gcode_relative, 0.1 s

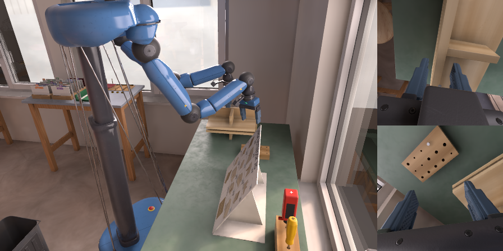R 584 -260 999, 16 -1 -99, -34 94 -7, 76. L 608 -14 993, 3 1 -100, -65 -76 -3, 38. Base. Camera -248 -1307 1648, 37 81 -46, 90 -44 -6

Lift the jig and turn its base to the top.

T2 G91 G1 X-0.2 Y0.4 Z0.2 A0.7 B0.5 C0.3 S38.0
